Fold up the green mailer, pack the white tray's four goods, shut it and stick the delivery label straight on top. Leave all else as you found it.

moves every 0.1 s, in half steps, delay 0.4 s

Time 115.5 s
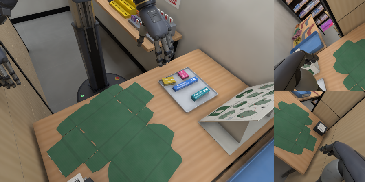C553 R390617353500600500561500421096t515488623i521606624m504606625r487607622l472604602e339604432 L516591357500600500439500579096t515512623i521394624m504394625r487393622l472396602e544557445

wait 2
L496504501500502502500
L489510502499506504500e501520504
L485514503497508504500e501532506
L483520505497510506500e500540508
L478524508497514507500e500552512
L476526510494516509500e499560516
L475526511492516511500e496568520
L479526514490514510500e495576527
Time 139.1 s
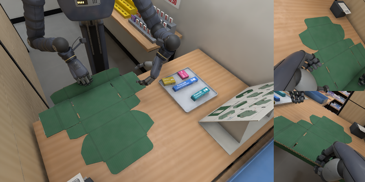C553 R443672395521598507559493420000t516541623i520555625m504556625r488557622l472554609e357655454 L510652389414549510480448583052t515487624i521420625m504419625r488420622l472417610e537647481

L522552496502474524500
L514534498502482514500
hold
L498500500500500500500
hold
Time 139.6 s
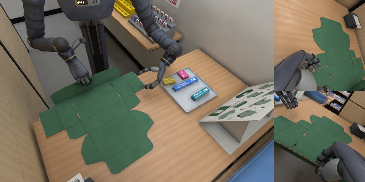C553 R443672395520598507559493420000t516541623i520555625m504556625r488557622l472554609e357655454 L516662390405530489472441576052t515487624i521420625m504419625r488420622l472417610e530651489

hold
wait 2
R495510507490500492500t502517493i500488495r500500501l500499500
R490520512479500483500
R489524516474500482500
R490524514473500483500r500498499
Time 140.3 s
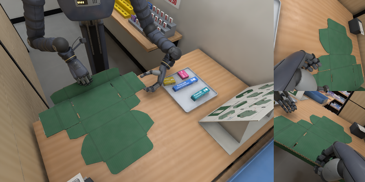C553 R443672395520598507559493420000t516541623i520555625m504556625r488557622l472554609e357655454 L517666389405524482471439573052t515487624i521420625m504419625r488420622l472417610e527653491

R492526512473500483500
R492526512474500482500
R494528511474500480500
R494526509474500482500 L495500495
R497518507484500491500 L466500471
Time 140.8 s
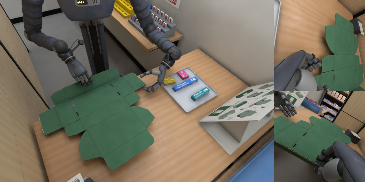C553 R442675397533594489557471423000t516541623i522555625m504556625r487557623l472553609e349651468 L517666389405524482471439573052t515487624i521420625m504419625r488420622l472417610e527653491

R498508502495500497500 L436500446
L421500435500502500500
L422500437
Rt501517492r500499500 L434500447500502500500
L448498458500502500500
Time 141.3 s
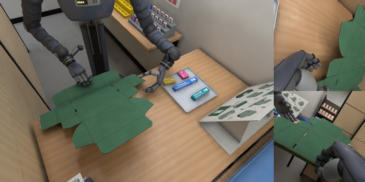C553 R440681399546584470551447432000t516541623i522555625m504556625r487556622l472553609e345646480 L514666387405524482471439573052t515487624i521420625m504419625r488420622l472417610e526653489

L465490476
L478486492500502500500
L490490500
hold
hold
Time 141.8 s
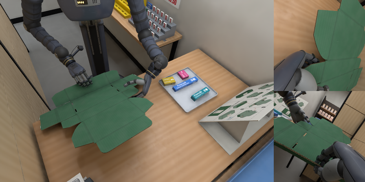C553 R440681399546583470551447432000t516541623i522555625m504556625r487557623l472553609e345646481 L494666371404524484473439574052t515487624i521420625m504419625r488420622l472417610e518655475

hold
R503498495500500502500t500509497i499494498m500499500
R507496493500502502500t500499500i500499500m500499500r500499500
R509496492500504502500t500499500i500502500m500502500r500502500l500502500
R509496492500504502500t500498500i500503500m500503500r500504500l500503500
R509496492500502502500t500497500i500505500m500505500r500505500l500505500
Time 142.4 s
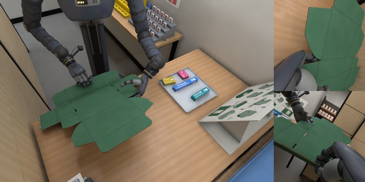C553 R440681399546583470551447432000t516541623i522555625m504556625r487556623l472553609e345647480 L492664371404524485473439574052t515487624i521419625m504419625r488420622l472417610e518655475

R507496493501502504500t500492500i500509500m500508500r500510500l499511500 L500498500i500501500
R505496495501504504500t499488501i500512500m500511500r500511499l500512500
R505496495t499489501l499512500 Li500502500
R505496495500502502500l501508500
R505496493500502502500t500496500i500502500l501505500
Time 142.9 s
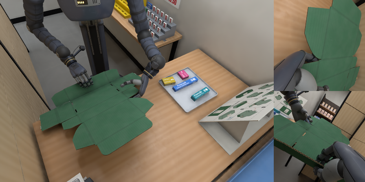C553 R442680396543585469550449431008t516537623i521559625m504560625r487561623l472558609e349649481 L493664371404524485473439574052t515487624i521419625m504419625r488420622l472417610e518655475

R505498493498504502500t500490500i500509500m500509500r500509500l501511500
R505500495499504504500t500482500i500517500m500516500r500517500l500518500
R506500497501502504500t500478500i500521500m500518501r501517501l501517499
R505500495501500504500m500515500r500514500l501509498
R505500495501502504500l500505498
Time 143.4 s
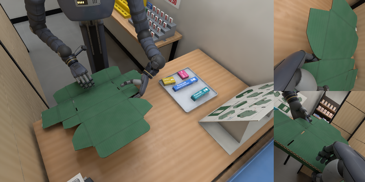C553 R443679395541586468550450429032t515523624i521570625m504571625r487571622l472573609e354650482 L492664371404524485473439574052t515487624i521420626m504419625r488420622l472417610e518655475

R505500495t500498500r500504499
R505500495500502502500
R503500495501502504500
R503502495501500504500
R505502495501500504500
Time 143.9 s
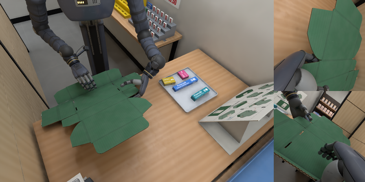C553 R445679393537587467550452428078t515500624i521593625m503593625r487593622l473591608e357652482 L492664370404524485473439574052t515487624i521420626m504419625r488420622l472417610e518655475

R505502495501502504500 Li501500499
R505500495501502504500t500502500
R503500495501502504500
R503502495501502504500t500502501
R505502493501502504500t500502501
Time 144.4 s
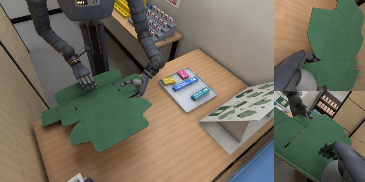C553 R446680392533589468551454427079t515499624i521593625m503594625r488594621l473593608e360653481 L492664370404524485473439574052t515487624i521420625m504419625r488420622l472417610e518655475

R505502495501500504500e504506489
R503504495501500504500e497504484 Li499501501
R503504493499502504500t501497500i500505500m501505500r500505500l499506497e500504486
R505502493501502504500t501488499i499510500m501513500r500510500l499512494
R505502495503502504500t501487498
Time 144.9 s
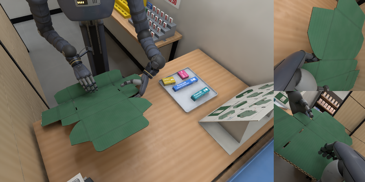C553 R447680391530590468551456426079t515499624i521593625m503594625r488594621l473593608e363654480 L492664371404524485473439574052t515487624i522419625m504419625r488420622l472417610e518655475

R505502495503500504500t501490497i500506499m500507500r500506500
R505504495503500506500t501495498i500503499r500504500e501504482 Li500501500
R505504495e498504478
R505506493503502504500t500500499e498504480
R505506493503502504500t500503500e505504485 L500500500
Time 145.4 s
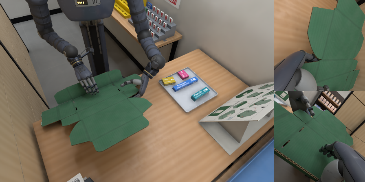C553 R448681389526591468552459425096t515486623i521603625m504606625r488603622l472602604e364656477 L493664371404524485473439574052t515487624i521420626m504419625r488420622l472417610e518655474

R505508493503502506500t501505501e512504488 L502502498i500499500
R508510488510500510500t498507503e515508473 L505506493503504504500
R510514486517500513500t501506502e515510445 L506508491507508505500
R510518486526500518500t501507502e513510427 L508514488509512505500i500502500
R508522486532502523500t505506502e527510424 L510520486511514502500i501504500
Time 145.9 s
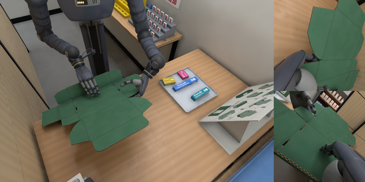C553 R449682388522593471553463423096t516484621i521606624m504607625r487607622l472603603e364657472 L493664371404524485473439574051t515487624i521420626m504419625r488420622l472417610e518655474

R508526488535502526500t506503501m499503501e535508425 L508522488508516497500
R507534493535502524500t506502501e535504437 L503520495505516491500i501508499
R504540497523502516500m497506502e523502471 L494508503491512483500i501510499
R500542502510502508500t504501500e506502501 L486496515478510478500i501513499m500502500
R497544507503502504500 L479482528471510477500i501513500
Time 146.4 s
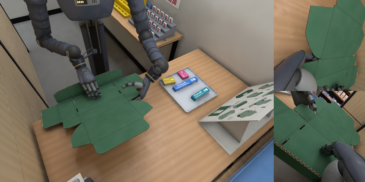C553 R450681386510599486556483419096t513491623i521606624m506603624r487607622l472603603e369659454 L494667369403522496482433572055t515487624i520414626m504419625r488420622l472417610e522651467

R495544505502502502500t501501500m499509502 L473476533474508478500i500515500m500503500
Rt500501500m500510502 L481482522483504487500i499514500
Rt499500500m500510502 L491492506493502497500i500511499m500505500
Rt498500500 L498500498
Rm500503502 Li500506499
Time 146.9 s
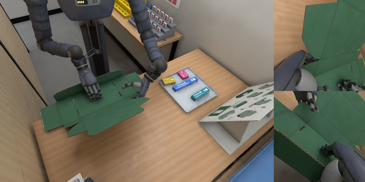C553 R451682386507599490557488419096t519492623i521606624m503602624r487607622l472603603e369659453 L493669373407538501479445581056t515487624i522415625m504417626r488419622l472417610e523652471

Rm501498502 Li500504499m501502499
Li499503500
Li499502500
Rt499501500m501492503 Li499501500
Rm501490503 Li500501500
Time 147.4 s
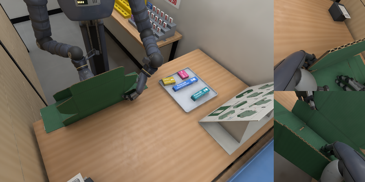C553 R451684386508599488556486419096t517492623i521606624m503616625r487607622l472603603e368658455 L490667375410543499477453585049t515487624i521424625m504420626r487419622l472417610e522653475

Rm501489503
Ri501499500m501487503 Li501500500
Rm501485503 Lm499501500
Rm501483502 Li500499500
Rm501481502
Rt499500500i500502499m501480502 Lm500502500
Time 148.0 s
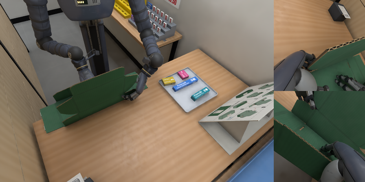C553 R451684386508599488556486419096t516493623i521605624m503616624r487607622l472603603e368658455 L490667375410543500477453585050t515487624i521422625m505420625r487419622l472417610e522653475

Ri500503499m501480502
R494526503i500504499m501480502 Li499500500r500502499
hold
Ri500503499m501480503 L498502500500502498500
L495502509490506490500i501500500m500503500
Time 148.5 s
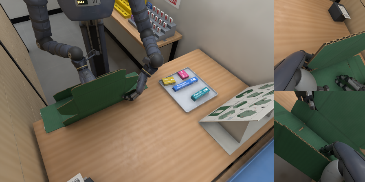C553 R451684385508599488556486419096t516493623i521603625m504611624r487607622l472603603e368658455 L490666375410543499477453585052t515487624i521421625m504419625r487418622l472417610e522653475

Rm501480503 L493502518478512481500
Ri500499500m500480503 L492502522476514478500r500501501e497506531
Rm500480504 L490504522474514478500
Ri500499500 L488506522474514478500r500499500
Rm500480504 L488508524474512478500m500504499r500499500
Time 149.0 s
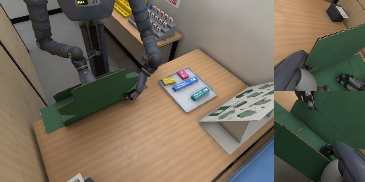C553 R451684385508599488556485419096t516493623i521608624m505608623r487607622l472603603e368659454 L490667377413549500478462590053t515487624i521419625m504419626r487420621l472417610e523653478

L488512524472512479500i499504500m500505499
L486514525472512481500
L486516525474514478500i499505500
Rm499480503 L488520524476514478500
Rm499480504 L488522524478516478500
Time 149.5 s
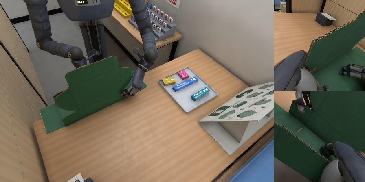C553 R451683385508599488556485419096t516493623i521606624m505607625r487607622l472603603e368658454 L488669383425566494484491598053t515487624i522417625m504419625r487419622l472417610e522655487

L490522522480516477500i500504500
L494516513489510486500i500504500
L499508504
L504496489513496506500
Rt501500500 L510486478525490516500
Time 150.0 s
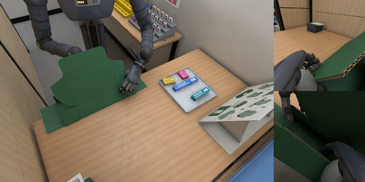C553 R451683385508599487556485419096t516493623i521606624m504606625r487607622l472603603e368658454 L485673388438577486498516599052t515487624i521420625m504419625r487419622l472417610e524654497

L515484471528486519500i500501500m500504500
L517488469528486519500m500502500
L516492467530490519500
Rm499480502 L516494465532492519500i500499500
L518496464532494519500i500498500m500498500
